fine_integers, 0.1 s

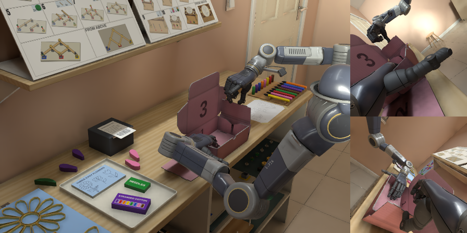R 498 -95 135, 14 35 -93, 9 93 37, 30, tips 16 16 107, 16 78 107, 6 44 75, -10 40 66, -22 39 59. L 499 71 -16, 5 -44 -90, 6 90 -43, 73, tips 123 -24 44, 22 -110 122, 4 -114 125, -13 -111 120, -29 -105 101. Base. Camera -114 1087 727, 54 -72 -44, -80 -60 2
49765,-9455,13465,1657,29660,5551,3007,1606,1587,10690,1592,7808,10725,615,4381,7467,-957,4001,6628,-2151,3901,5924,49905,7129,-1553,696,29990,-6882,7297,12257,-2415,4370,2170,-11009,12250,394,-11415,12515,-1260,-11074,12040,-2936,-10526,10142,0,0,0

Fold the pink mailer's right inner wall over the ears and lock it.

49805,-9655,13910,1654,29555,5774,3015,1611,1550,10669,1584,7811,10718,613,4383,7477,-958,4005,6643,-2137,3907,5919,50018,7183,-2248,547,30108,-6740,6909,12259,-2382,4432,2000,-10389,12473,333,-11264,12572,-1253,-11079,12035,-2894,-10598,10113,-1,1,-2
